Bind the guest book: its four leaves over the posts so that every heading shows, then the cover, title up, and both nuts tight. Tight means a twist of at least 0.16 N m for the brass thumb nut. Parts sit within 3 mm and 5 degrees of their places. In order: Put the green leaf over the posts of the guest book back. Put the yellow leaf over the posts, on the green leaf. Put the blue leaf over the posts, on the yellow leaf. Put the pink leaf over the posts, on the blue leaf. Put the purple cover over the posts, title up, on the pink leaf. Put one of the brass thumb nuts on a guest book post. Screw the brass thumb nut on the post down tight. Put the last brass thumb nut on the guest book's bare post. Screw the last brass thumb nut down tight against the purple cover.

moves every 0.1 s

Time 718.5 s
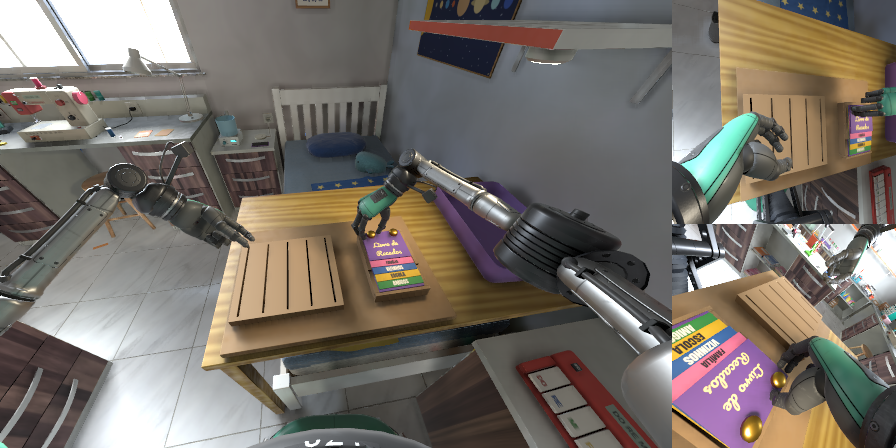C543 R527615367500600500406500467035t515522625i524571626m506571625r490541566l479539560e573556301 L451592335582545464511427433021t511463624i521420625m504433625r490460566l478461559e391573255 E498541

R500501500500501500500t500503500i500497500m500498500
R501501500500502500500t500506500i500494500m500495500
R501500499500504500500i500494500
R501500499500505500500t500505500i500494500m500495500
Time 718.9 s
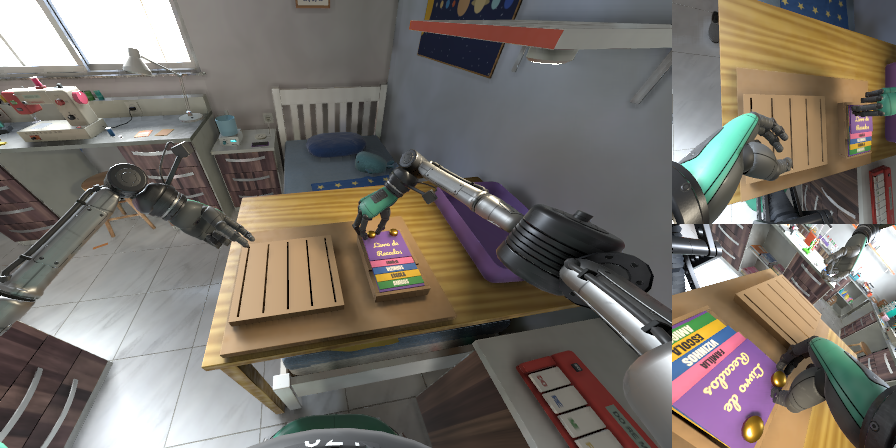C543 R527615367500600500405500470026t515526625i524566626m506567625r490541566l479539560e575556300 L451592335582545464511427433021t511463624i521420625m504433625r490460566l478461559e391573255 E498541

R501500500500506500500t500505500i500494500m500495500
R500500500500507500500t500499500i500494500m500495500e511499497
R501500500500511500500i500499500m500495500
R502500500500518500500m500495500
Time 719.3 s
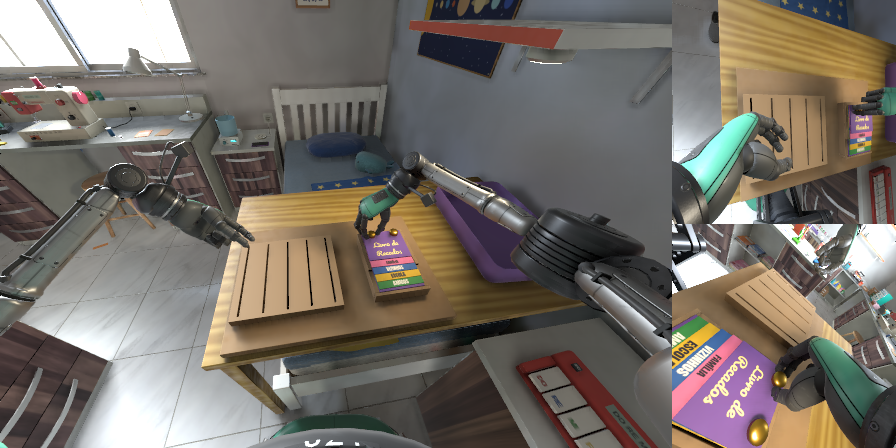C543 R527615367500600500402500481021t515526625i524562626m506562625r490541566l479539560e580557298 L451592335582545464511427433021t511463624i521420625m504433625r490460566l478461559e391573255 E498541

R504501500500531499500i500500499m500495500
R504501499500541500500t501505499i500496499m500499499
R503500497500545500500t501510498i499493499m500498498r500500498l500500498
R501500497500544500500t501514497i499491498m500495497r500500497l501500497e532492481
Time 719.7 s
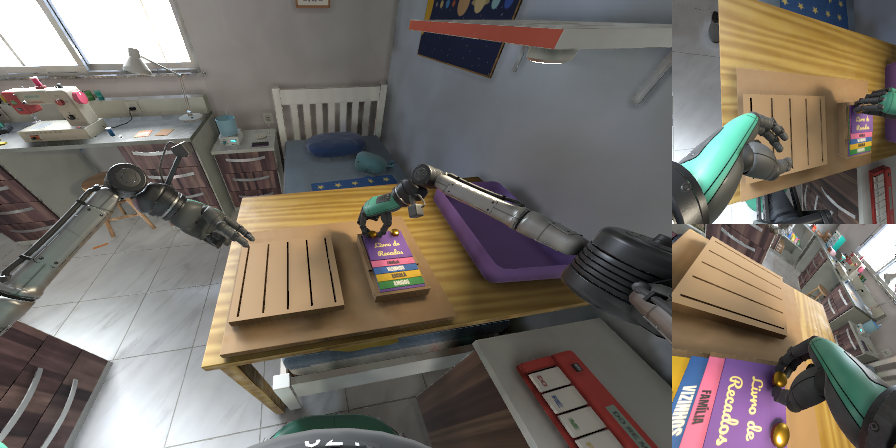C543 R528616367501600500406501535019t514528624i524562626m506562626r490541566l479539559e595558290 L451592335582545464511427433021t511463624i521420625m504433625r490460566l478461559e391573255 E498541

R500500497500543500500t502513497i498491497m500492497
R499500497500542500500t503512497r500500497l501501497e512505488
R499501497500542500500t504511497i498491497r500500497e503518490
R499500497500544499500m499491496l500500498
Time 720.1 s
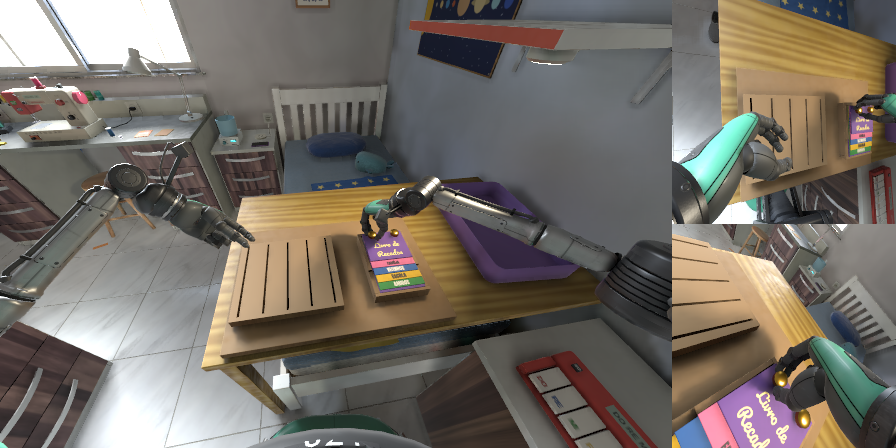C543 R528616366499600499444500583017t513529624i524562626m507562626r490541561l479540556e601559285 L451592335582545464511427433021t511463624i521420625m504433625r490460566l478461559e391573255 E498541

R499500497500546499500r500500497l500500498
R498500497500547499500
R498500497500548499500r500501497l500501498
R498500497500549499500
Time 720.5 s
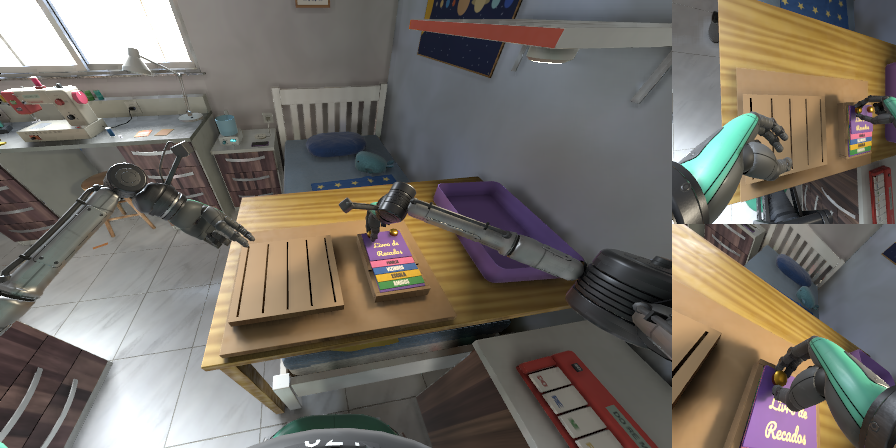C543 R528616366499600500509500600017t515530624i524562626m506561625r491541559l479540553e594565288 L451591335582545464511427433021t511463624i521420625m504433625r490460566l478461559e391573255 E498541

R498500499500549499500e461509517
R499500500499548498500m500493497r499501498l500501498e458501519
R500500500499539498500
R500500500499521499500
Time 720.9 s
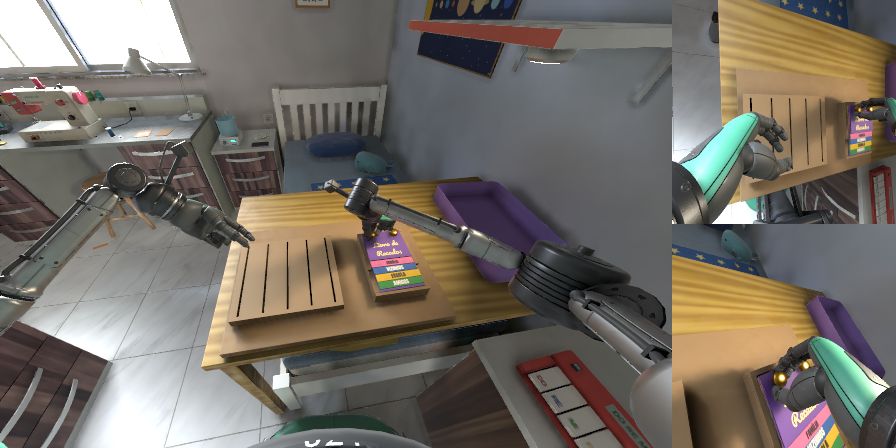C543 R528616366499600500569500573017t515528624i524561626m506560625r490542556l478541551e579567294 L451591335582545464511427433021t511463624i521420625m504433625r490460566l478461559e391573255 E498541

hold
Rt503511498i499492498m499495499r500501500
R500499500500500499500t502509498i499493498m499496499
hold
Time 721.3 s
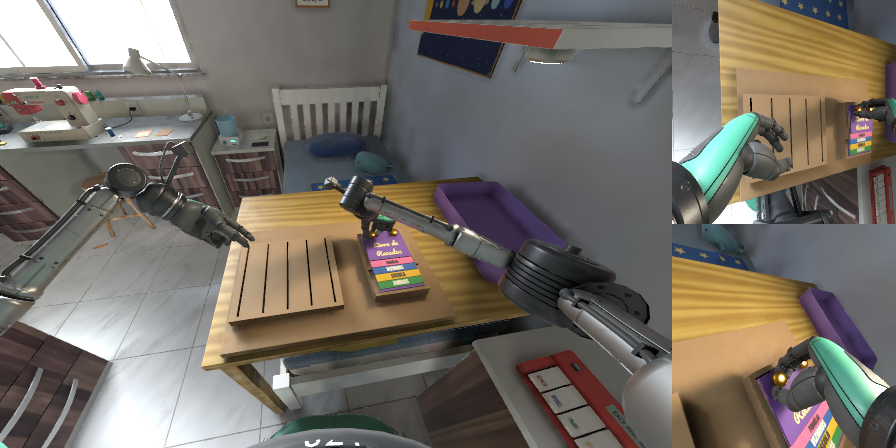C543 R528616366500600500573500569018t515528624i524561626m506560625r490542556l478541551e577567295 L451592335582545464511427433021t511463624i521420625m504433625r490460566l478461559e391573255 E498541

R499500500
Rt501505499i499496499m500498499
R500500500500499500500t500501500i500499500m500499500
R500499500500497500500t500499500i500501500m500501500
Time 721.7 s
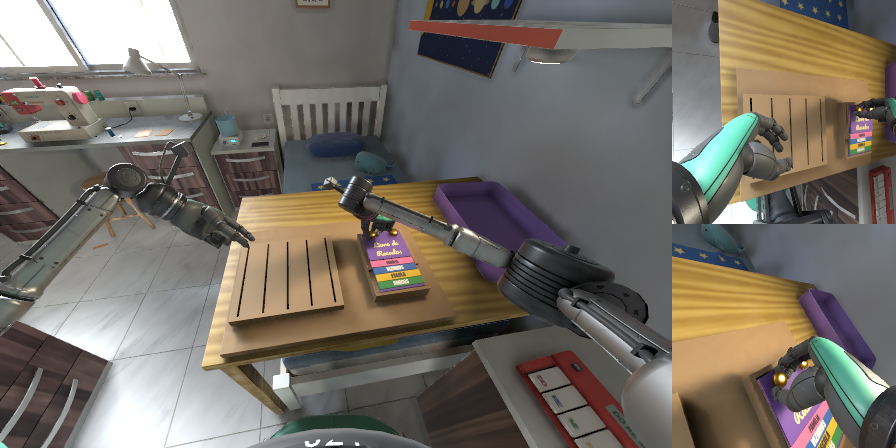C543 R528616366500600500572500569019t514527625i524561626m506560626r490543556l478541551e577567295 L451592335582545464511427433021t511463624i521420625m504433625r490460566l478461559e391573255 E498541

R499499499500495500500t500498500i500502500m500502500
R499499499500490500500t501498500i500502500m500502500
R498499498500483500500t501497500i500502500m500503500
R498499498500472501500t500493500i500510499m500510500r500499502l500499502
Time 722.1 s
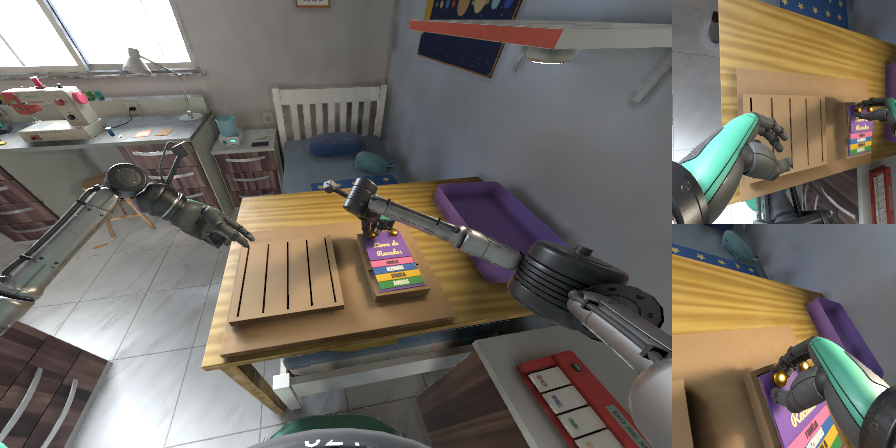C543 R528616366500600500561500579024t515525625i524565626m506563626r490543556l478541551e581567293 L451592335582545464511427433021t511463624i521420625m504433625r490460566l478461559e391573255 E498541

R499500497499458501500t500496500i499510499m500511499r500499504l500498505e537491487
R501500497500449500500t500499500i499507499m501508499l500499504
R502500498500445501500i500501500m501502500r500499506
R503499499500446501500i500498500m500499500r500499505l501499503
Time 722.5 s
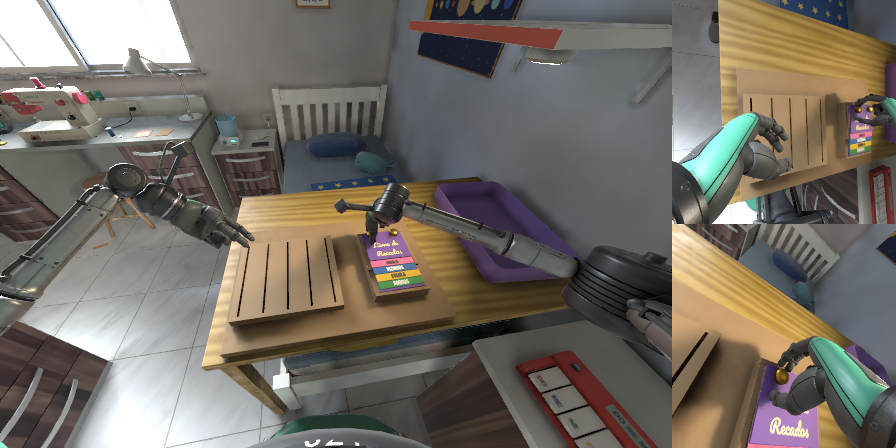C543 R527616365501600499495501600037t515522625i524574625m506573625r490541561l478540555e596563288 L451592335582545464511427433021t511463624i521420625m504433625r490460566l478461559e391573255 E498541

R503499501500451501500r500499505e521481493
R502499502500454501500m500499500r500500502l501499503
R502499503500457502500r500500502
R503499503500459502500r500500501
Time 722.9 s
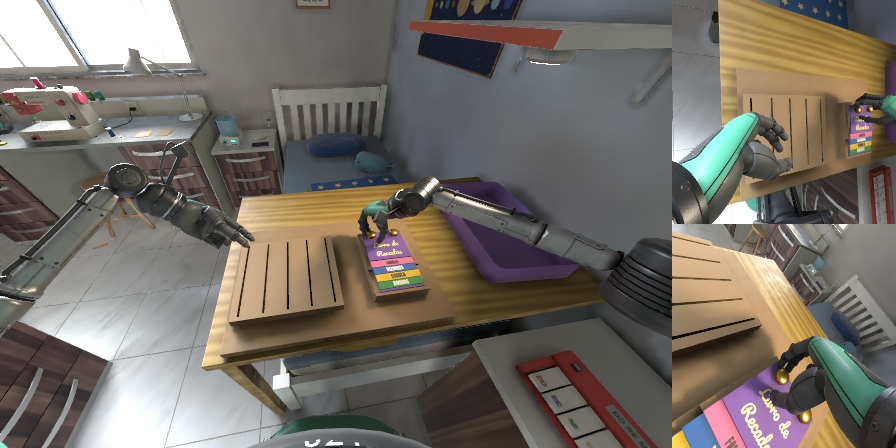C543 R528616365501600500432501574035t515522625i524572625m506572625r490540566l479539558e601557286 L451592335582545464511427433021t511463624i521420625m504433625r490460566l478461559e391573255 E498541

R502499503500458501500l500500501
R501499503500455500500
R500499503500452501500
R498499502500452501500
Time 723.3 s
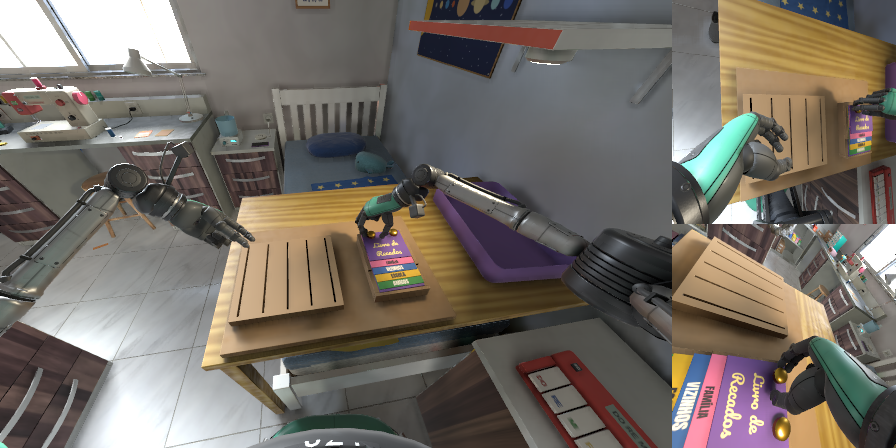C543 R529616367500600500402500517035t515522625i524572625m506572625r490540566l479539559e591559292 L451592335582545464511427433021t511463624i521420625m504433625r490460566l478461559e391573255 E498541

R496500501500453500500
R496499500501463500500
R497498500500482500500
R500499500500495499500
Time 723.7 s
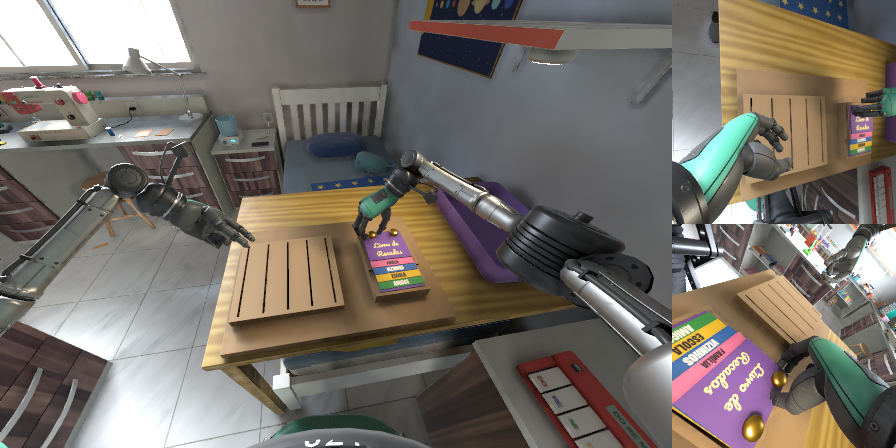C543 R527615367499600500405499467035t515522625i524572625m506572625r490540566l479539559e574556300 L451592335582545464511427433021t511463624i521420625m504433625r490460566l478461559e392573255 E498541

hold
hold
R499500500500501500500t500506500i500495500m500495500
R498501500500502500500
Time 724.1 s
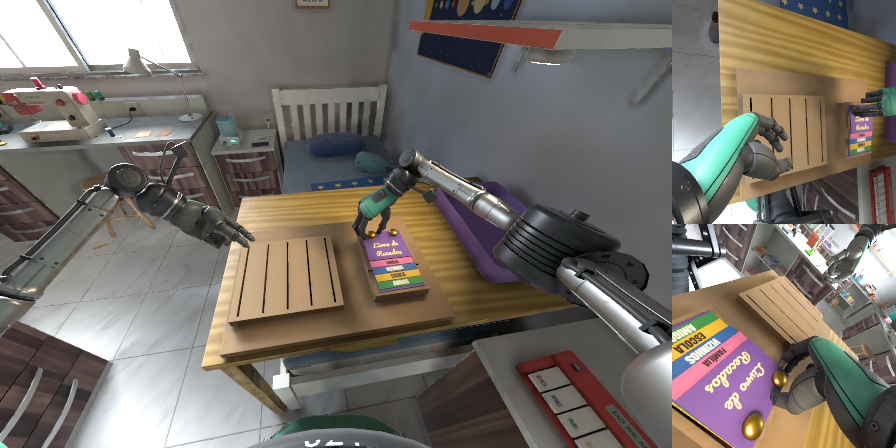C543 R527615367500600500406500467033t515523625i524571625m506571625r490540566l479539559e573556300 L451592335582545464511427433021t511463624i521420625m504433625r490460566l478461559e391573255 E498541

R499501500500504500500t500506500i500495500m500495500
R500500499500505500500t500505500i500495500m500495500
R500500499500506500500t500500499i500495500m500495500
R500500500500507500500i500495500m500495500
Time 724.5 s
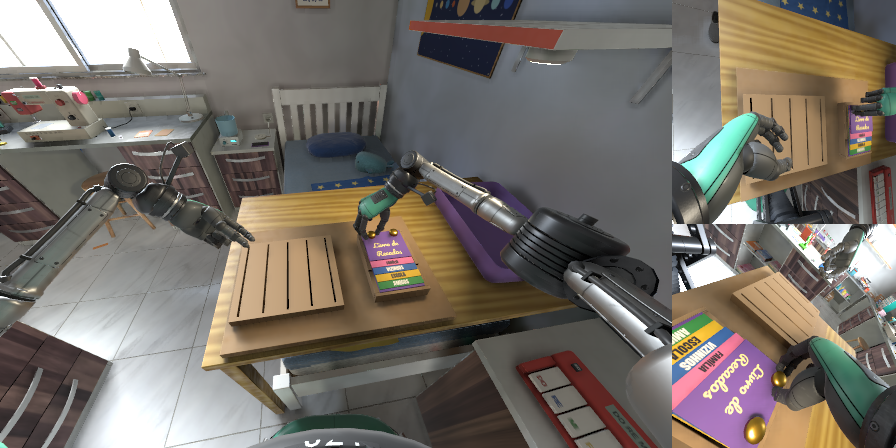C543 R527616367500600500404500474021t514528625i524564626m506564625r490540566l479539559e576557299 L451592335582545464511427433021t511463624i521420625m504433625r490460566l478461559e391573255 E498541

R501500500500512500500i500495500m500495500e518501494
R502500500500518500500t501500500i500499500m500495500
R503500499500530500500m500495500
R504500498500541500500i500498499m500499499
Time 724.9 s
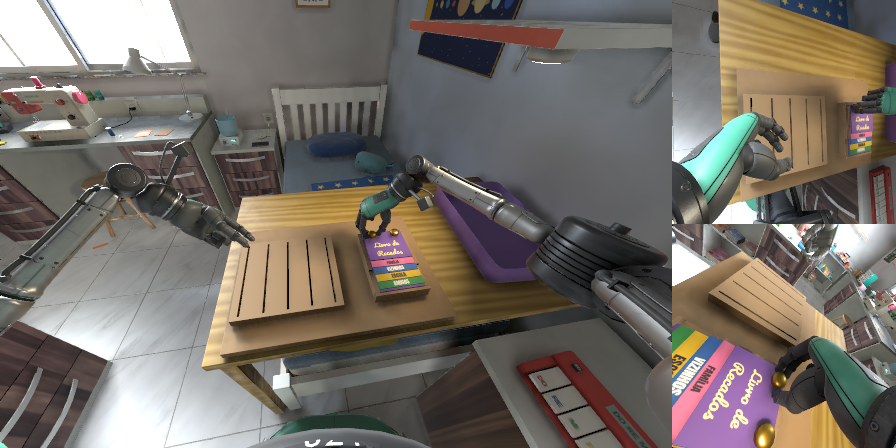C543 R528616367500600500400500502020t514525624i524562626m506559626r490540566l479539559e586558295 L451592335582545464511427433021t511463624i521420625m504433625r490460566l478461559e391573255 E498541

R503500498501545500500t501506499i499495499m500498499r500500499e540497478
R501500498501544500500t502511497i499493498m499495497r500500497l501501498
R500500497500543500500t502513497i499492498m499492497e521498486
R500501497500542500500m499492496r500500497l501500497e511511487
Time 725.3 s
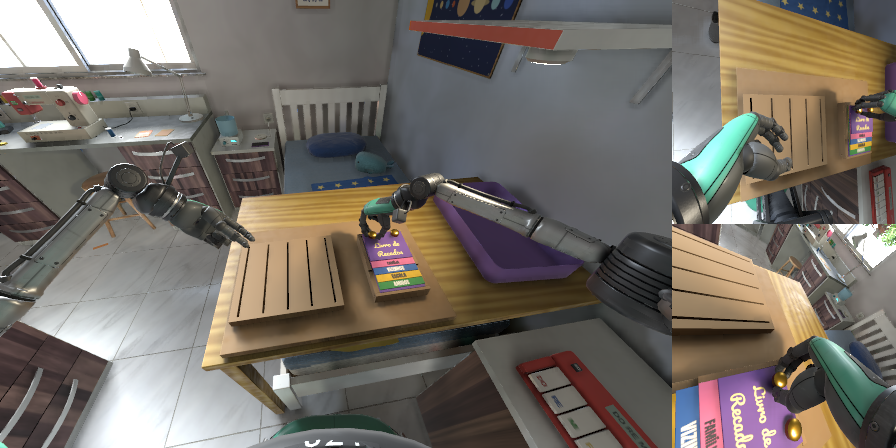C543 R528616366500600500422500562018t513528624i524561626m506560626r490540564l479539558e600557287 L451592335582545464511427433021t511463624i521420625m504433625r490460566l478461559e391573255 E498541

R499500497500543500500r500500497l500500497
R499500497500546500500r500500497
R498500497500548499500m500491496r500500497l500500498
R498500497500548499500i498492497r500500497l500501498
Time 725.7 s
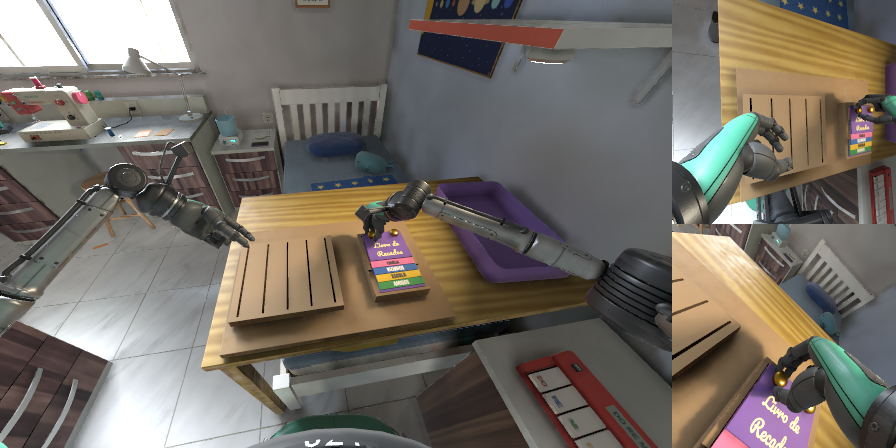C543 R528616366499600500476500597017t513529624i524561626m506561626r490540560l479539555e598562286 L451592335582545464511427433021t511463624i521420625m504433625r490460566l478461559e391573255 E498541

R498501497500548499500
R498500497500548499500t503509498i498491497r500501497l500501498
R498500498499548499500
R499500500499549499500e456504518
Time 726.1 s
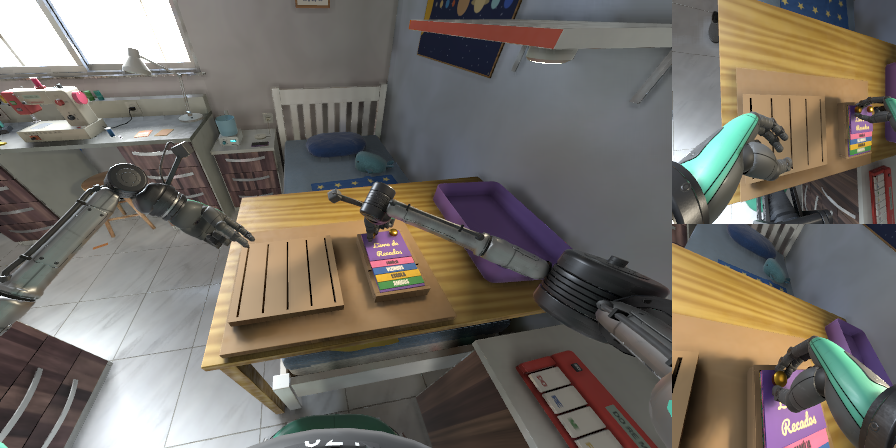C543 R528616366499600500545500589017t515529624i524561626m506560625r490541557l479540552e585568291 L451592335582545464511427433021t511463624i521420625m504433625r490460566l478461559e391573255 E498541

R499500500499538498500m500492497r499501499l500501499
R499500500499519498500
hold
Rt502511497r500502499
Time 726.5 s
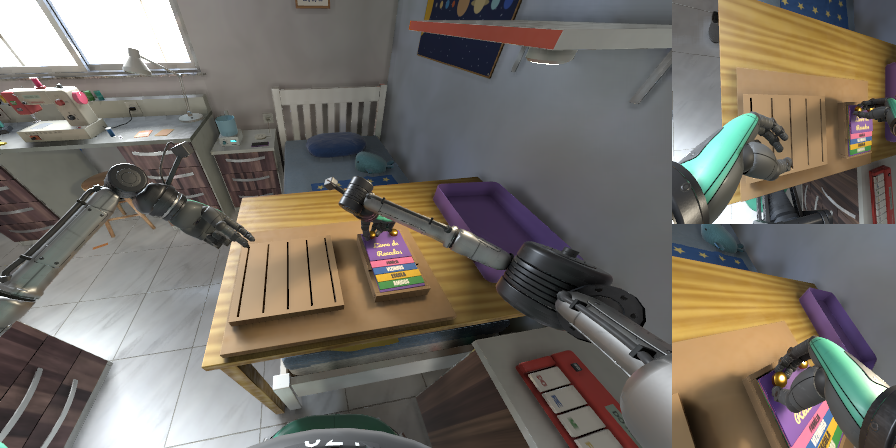C543 R528616366500600500573500568017t514528624i524561626m506560625r490542556l478541551e576568294 L451592335582545464511427433021t511463624i521420625m504433625r490460566l478461559e391573255 E498541

hold
Rt501506499i499496499m500497499r500501500
R499499500500498500500t500501500i500501500m500501500r500499500
R499499499500496500500t500499500
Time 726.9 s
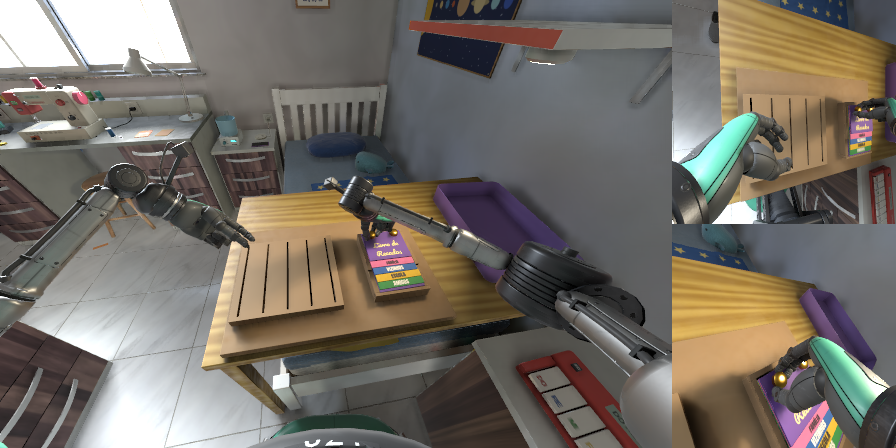C543 R528616366500600500572500569019t514527624i524561626m506560626r490543556l478541551e576568294 L451592335582545464511427433021t511463624i521420625m504433625r490460566l478461559e391573255 E498541

R499499499500495500500t500498500i500502500m500501500r500499500
R498499499500490500500t500498500i500502500m500502500
R498499498500483500500t500497500i500502500m500503500
R498499497500471500500t500494500i500509499m500510499r500500503l500500502e527494492
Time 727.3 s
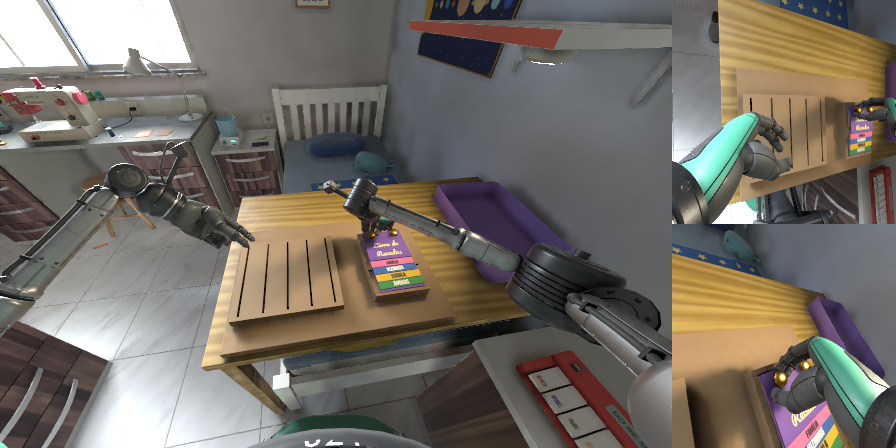C543 R528616366500600500561500580025t514525624i524565626m506564626r490542556l478541551e580568293 L451592335582545464511427433021t511463624i521420625m504433625r490460566l478461559e391573255 E498541

R499500497500457500500t501496500i500509499m500511499r500499504l500499503
R501500497500447501500t501499500m500509499r500497505l501497504
R503500498499444501500i500501500m500502500r500499506l501498505
R504499500500447501500m500498500l500500503e529484488
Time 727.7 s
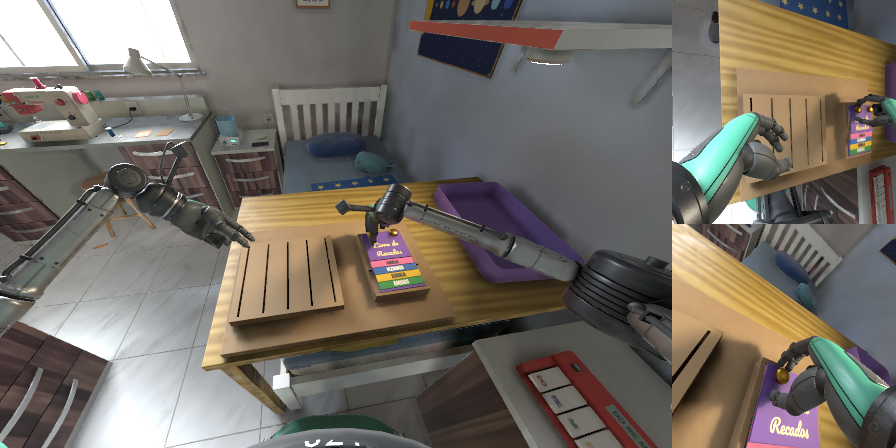C543 R527616365501600499493501600037t515522624i524573625m506574625r490540562l479539556e596564287 L451592335582545464511427433021t511463624i521420625m504433625r490460566l478461559e391573255 E498541

R503499501500451501500i500498500r500501503l500501503e520480495
R503500502500455501500r500500502l500500502
R502499503500457501500
R502499503500459501500
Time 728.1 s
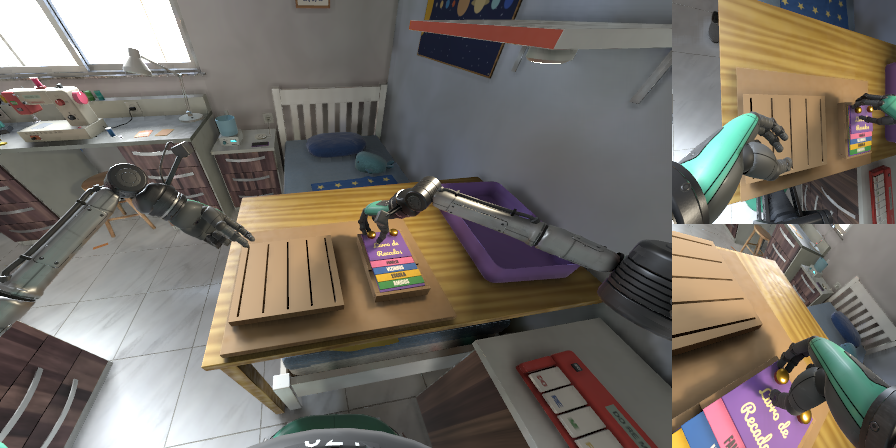C543 R528616365501600499431501573035t515522624i524572625m506572625r490540566l478539559e601558286 L451592335582545464511427433021t511463624i521420625m504433625r490460566l478461559e391573255 E498541

R502498503500458501500
R502499503500456501500
R500500502500454501500
R497500502500453501500
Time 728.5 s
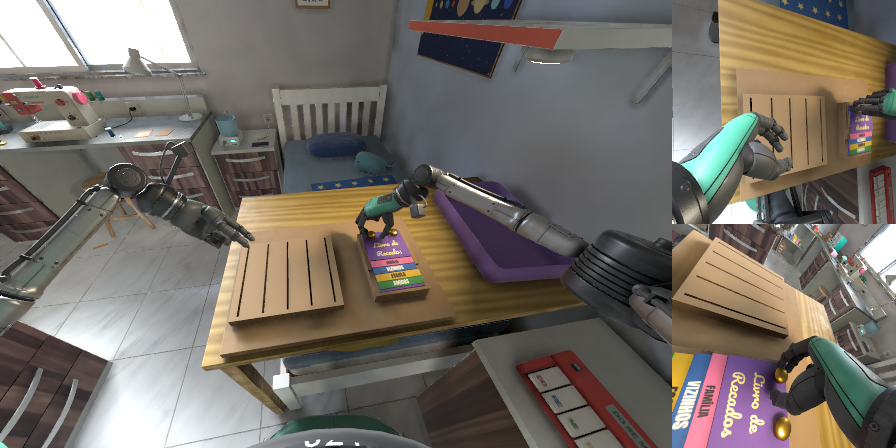C543 R529616366500600500401500517035t515522624i524572625m506572625r490540566l478539559e591559292 L451592335582545464511427433021t511463624i521420625m504433625r490460566l478461559e391573255 E498541

R496500501500453500500
R496499500500463500500
R498499499500482500500
hold
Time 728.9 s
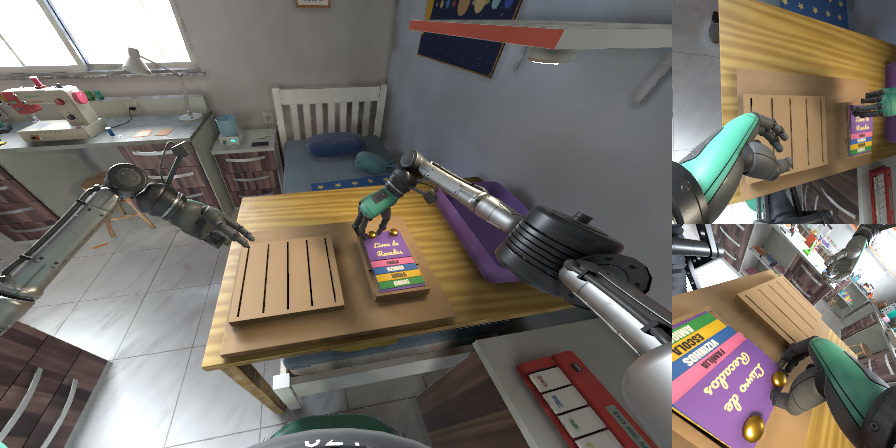C543 R527616366499600499406499467035t515522624i524572625m506572625r490540566l478539559e574557300 L451592335582545464511427433021t511463624i521420625m504433625r490460566l478461559e392573255 E498541

hold
hold
hold
R499500501t500502500i500498500m500498500
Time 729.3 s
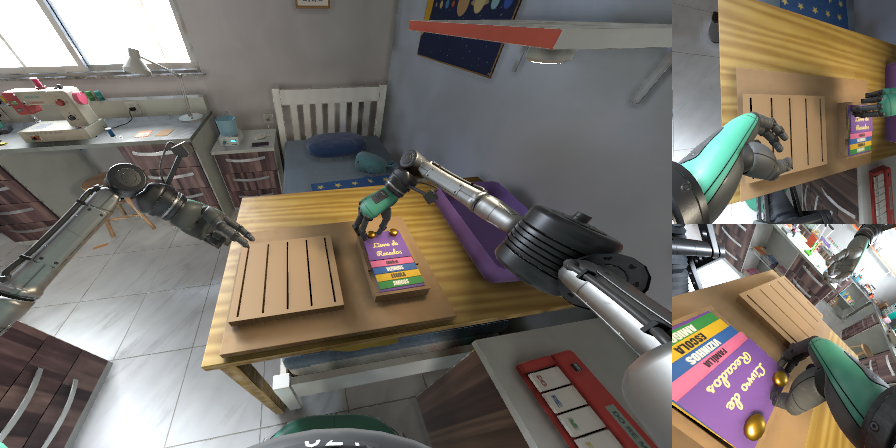C543 R527616367500600500406500467035t515522624i524572625m506572625r490540566l478539559e574557300 L451592335582545464511427433021t511463624i521420625m504433625r490460566l478461559e391573255 E498541

R499500501500502500500t500504500i500496500m500496500
R499500500500503500500t500504500i500496500m500496500
R500500500500504500500t500504500i500496500m500496500
R500500500500506500500t500504500i500496500m500496500
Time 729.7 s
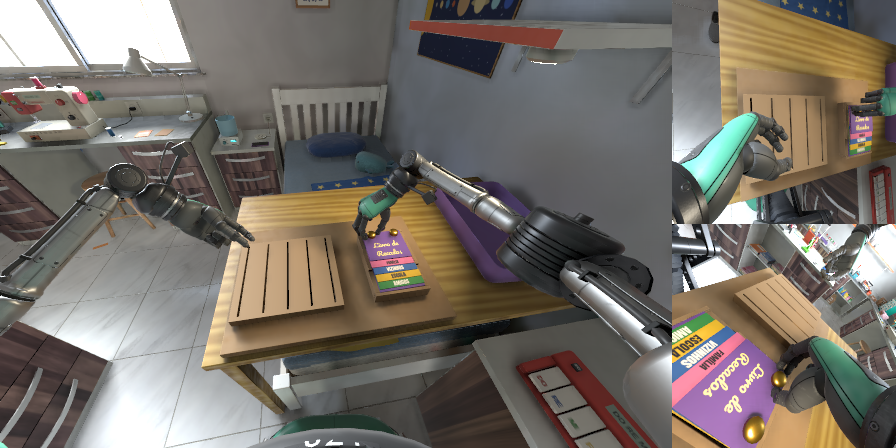C543 R527616367500600500404500471026t515526624i524567625m506567625r490540566l478539559e575557300 L451592335582545464511427433021t511463624i521420625m504433625r490460566l478461559e391573255 E498541

R501500500500508500500t500504500i500496500m500496500
R501500500500512500500t500501500i500496500m500496500e519501493
R502500500500518500500t500499500i500496500m500496500
R503500499500530500500t500498500i500501500m500496500
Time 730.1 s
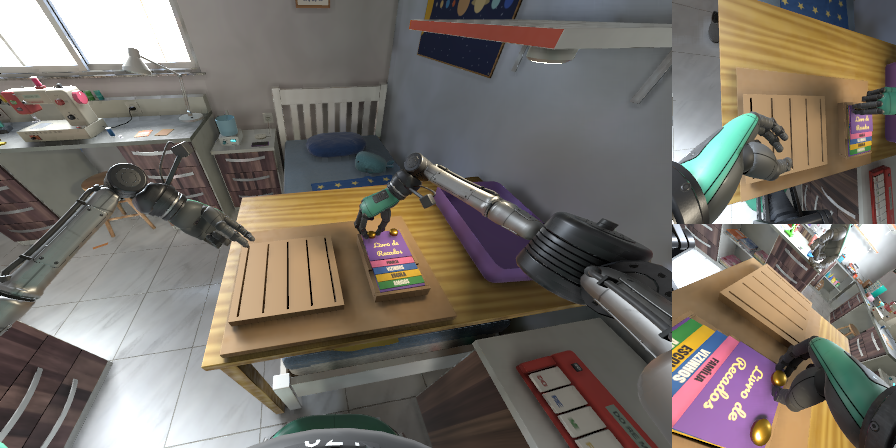C543 R528616367500600500401500489021t515528624i524564625m506563625r490540566l478539559e582558297 L451592335582545464511427433021t511463624i521420625m504433625r490460566l478461559e391573255 E498541

R504501498500541500500m500496500
R503501498501545500500t501503500i499498500m501500500
R501500498501544500500t501508498i499495499m500498498r500500499l501500499
R500500497500543500500t501513497i499493498m500494497r500500497l501500497
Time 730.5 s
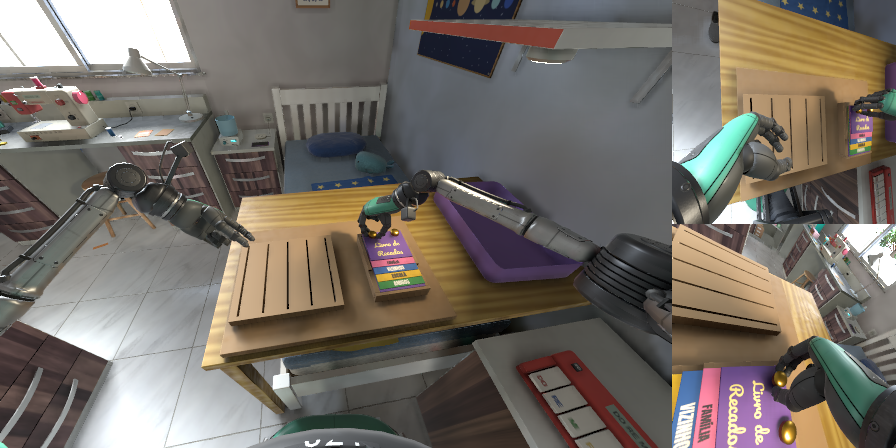C543 R528616367500600500413500549020t515528624i524563626m507563626r490540566l478539559e598559288 L451591335582545464511427433021t511463624i521420625m504433625r490460566l478461559e391573255 E498541

R500501497500543500500t502513497i499493498m499492497e511509487
R500500498500545500500t502511497r500500497l501500497
R499500498500547499500t503510497r500500497l501501498
R499500498500548499500i499493498l501501498
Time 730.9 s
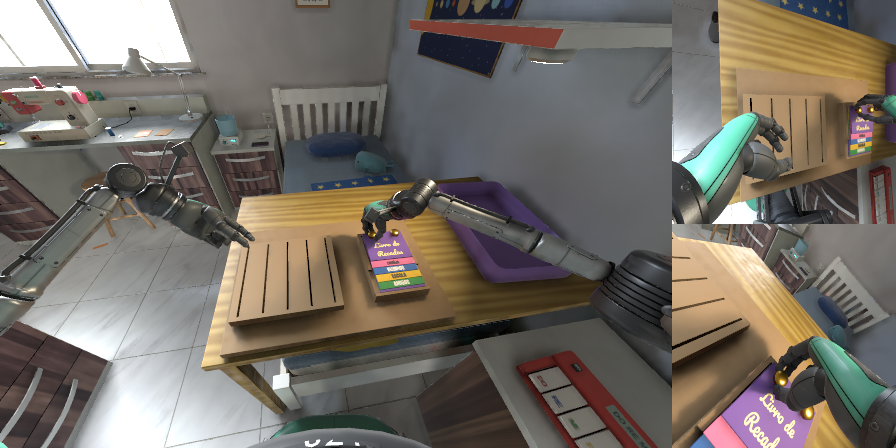C543 R528616366500600500461500592018t514531624i524563625m506563625r490540562l479539555e600562285 L451592335582545464511427433021t511463624i521420625m504433625r490460566l478461559e391573255 E498541

R498500498500548499500r500500497l500500498
R498500498500548499500
R498500498500549499500i498492498r500501497l500500498
R499500499499549499500e459509517
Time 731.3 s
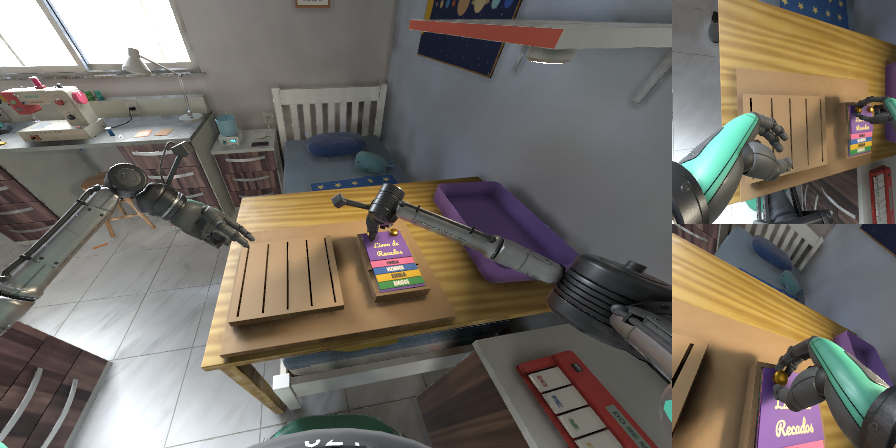C543 R528616366499600501531500595018t515531624i524563625m506563625r490540559l479540553e589568289 L451592335582545464511427433021t511463624i521420625m504433625r490460566l478461559e391573255 E498541

R501500501499548498500e457502518
R501500501499536498500r499501498l500501499
R501500500499517499500
hold
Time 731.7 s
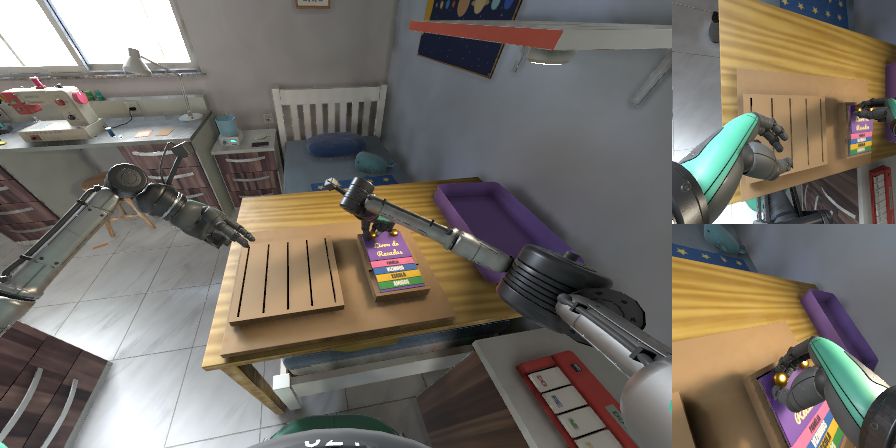C543 R528616366499600500572500569018t515529624i524561625m506562625r490541557l479541552e577569294 L451592335582545464511427433021t511463624i521420625m504433625r490460566l478461559e392573255 E498541

Rt501512497i499494498m500495498r500502499l500501499
R500500500500500499500
R500500500
Rt501509498i499496499m500496499
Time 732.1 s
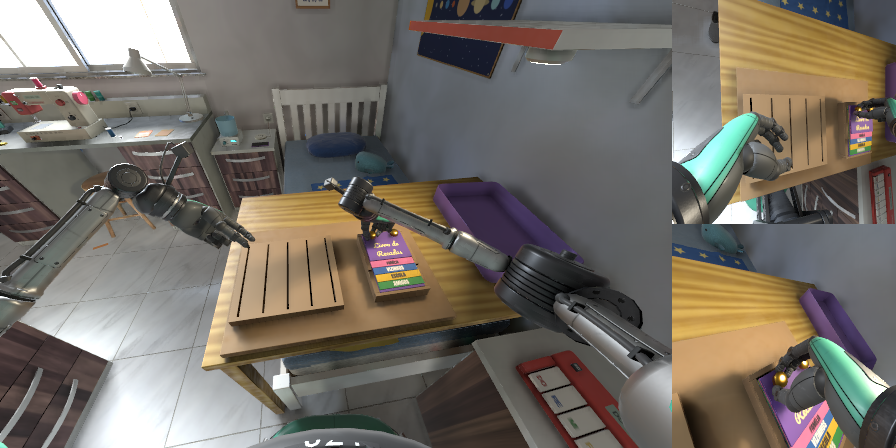C543 R528616366500600500573500569018t515529624i524561625m506562625r490543556l478542551e576569294 L451592335582545464511427433021t511463624i521420625m504433625r490460566l478461559e391573255 E498541

R500499500500499500500t500502500i500499500m500499500r500499500
R500499500500498500500t500499500i500501500m500501500
R500499500500496500500t500499500i500501500
R499499499500492500500t500498500i500502500m500502500
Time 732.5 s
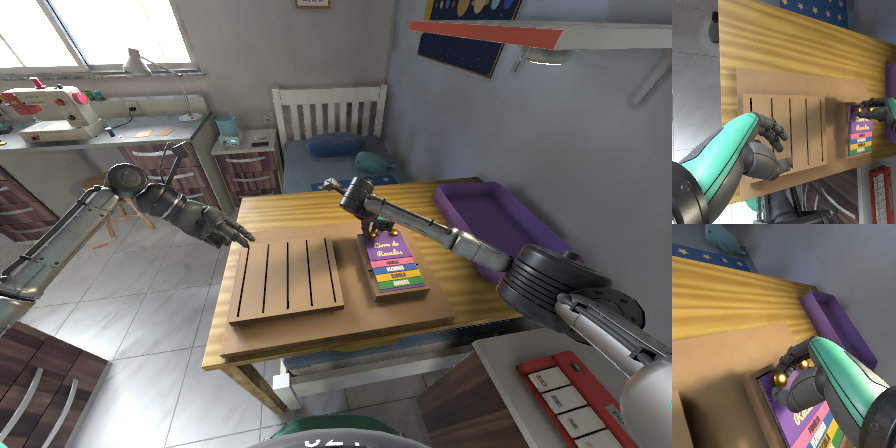C543 R528616366500600500570500571021t514527624i524563625m506563625r490542556l478542551e577569294 L451592335582545464511427433021t511463624i521420625m504433625r490460566l478461559e391573255 E498541

R499499498500485500500t500498500i500503500m500503500
R498499497500476501500t500494500i500508500m500508500r500499502l500499501
R499500497499463501500t500496500r500497503l501498505e534493489
R501500498499451501500r500499506l500499504
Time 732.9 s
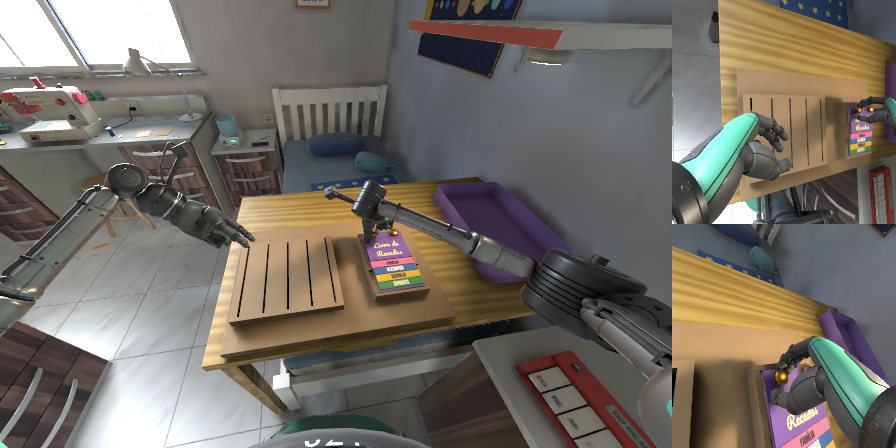C543 R527616366500600500541500591033t514522624i524570626m506570625r490541558l478540552e586568291 L451592335582545464511427433021t511463624i521420625m504433625r490460566l478461559e391573255 E498541

R502499499500445501500l501498504
R502499499501445501500r500500503l500499504e533485485
R502499500500449501500r500500502l501499504e524481492
R502499501500453501500r500500502
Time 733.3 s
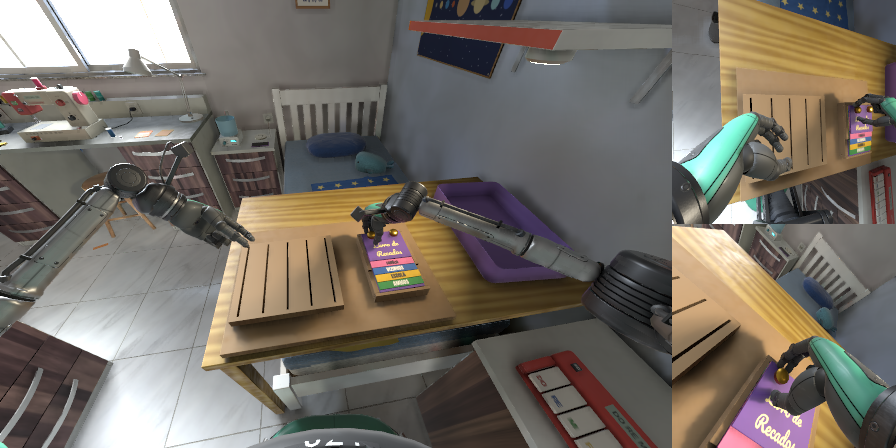C543 R528616365501600499464501593035t514522624i524571626m506571625r490540563l478539558e599562286 L451592335582545464511427433021t511463624i521420625m504433625r490460566l478461559e391573256 E498541

R502500502500456501500r500500502
R502499503500457502500r500500502
R501498504500457502500r500500502l500500501
R501498504500456501500
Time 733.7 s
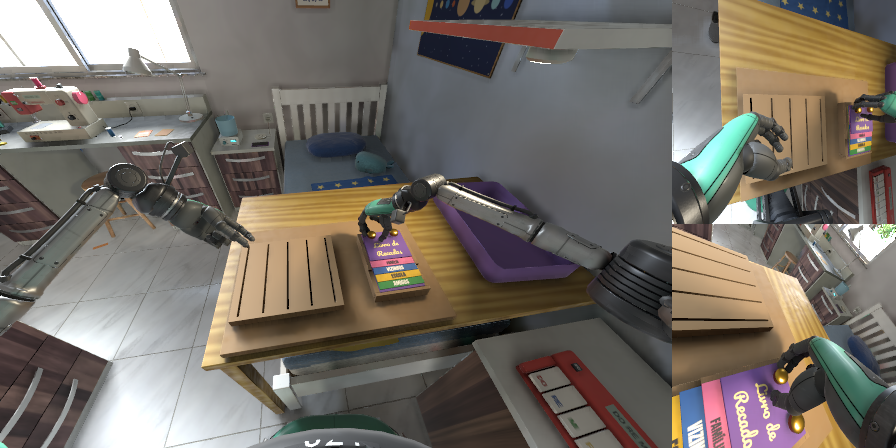C543 R529616366500600499415501553035t514522624i524571626m506571625r490540565l479539559e598559288 L451592335582545464511427433021t511463624i521420625m504433625r490460566l478461559e391573255 E498541

R500499503500454500500
R498500502500453501500
R496500501501454501500
R496499501501459501500
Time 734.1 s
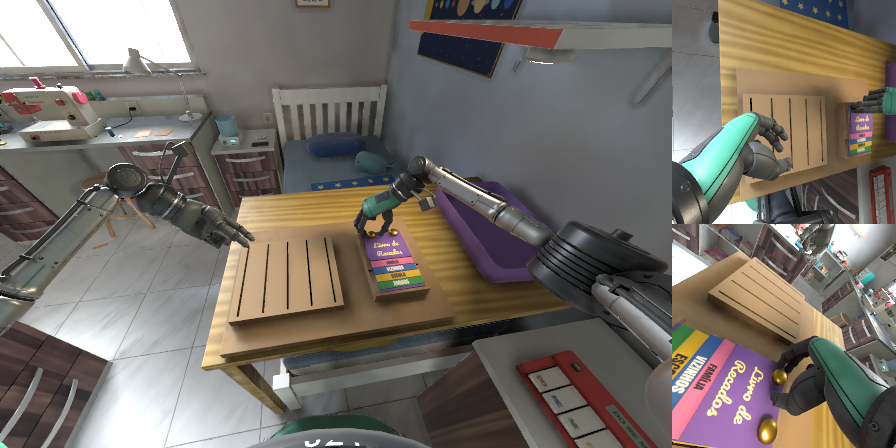C543 R528616367500600500401500488035t514522624i524571626m506571625r490540566l479539560e582559297 L451592335582545464511427433021t511463624i521420625m504433625r490460566l478461559e391573255 E498541

R497499500500475500500
hold
hold
hold
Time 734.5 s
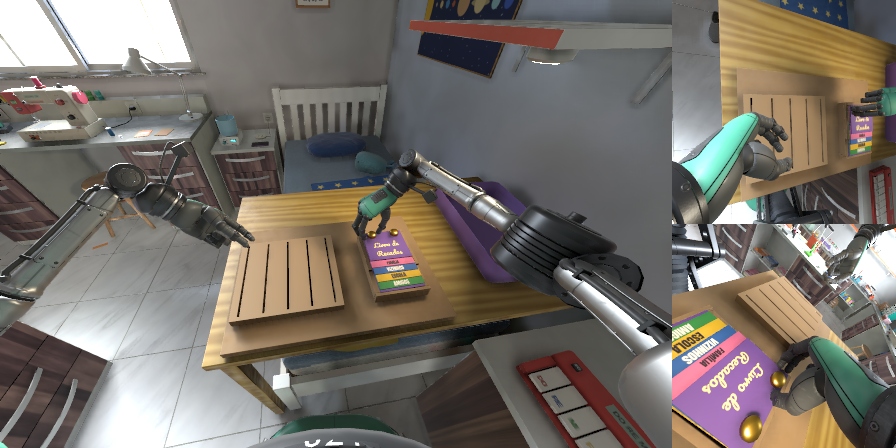C543 R527616367499600500406499467035t514522624i524571626m506571625r490540566l479539560e572557300 L451592335582545464511427433021t511463624i521420625m504433625r490460566l478461559e391573255 E498541

hold
R501500500500501500500t501503500i500496500m500496500
R500500499500502500500t501505500i500494500m500495500
R500500499500504500500i500494500m500495500
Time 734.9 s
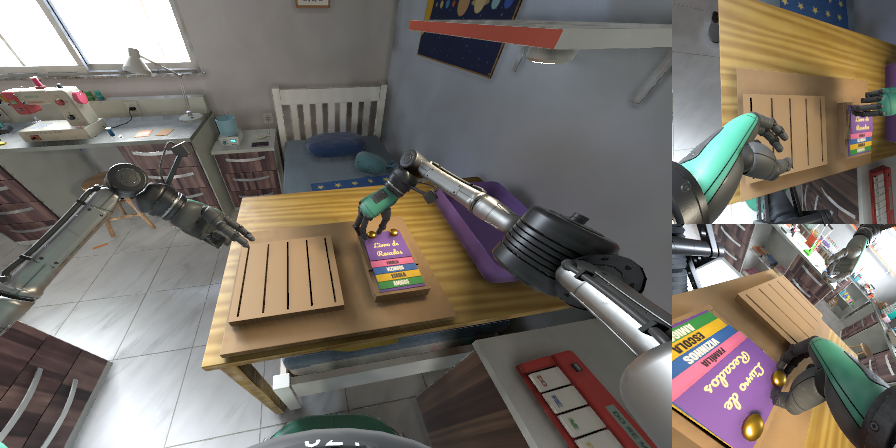C543 R527616367500600500405499468029t515524624i524568626m506568626r490540566l479539560e573557300 L451592335582545464511427433021t511463624i521420625m504433625r490460566l478461559e391573255 E498541

R501500499500505500500t500504500i500494500m500495500
R501500499500506500500t500504500i500494500m500495500e511499497
R501501500500507500500t500504500i500494500m500495500
R502500500500511500500t500499500i500500499m500495500
